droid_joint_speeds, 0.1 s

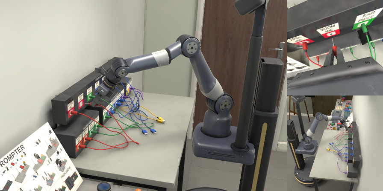R joints -32 40 61 -22 51 41, 641 284 202, 57 1 -82, 1 -100 0, 12. Torso joints 422. Base. Camera 92 1609 758, 21 -92 -34, -97 -24 3

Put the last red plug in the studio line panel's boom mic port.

[0.02, 0.08, -0.09, 0.01, 0.01, -0.03, 1.00, 0.000, 0.000, 0.000, 0.00]
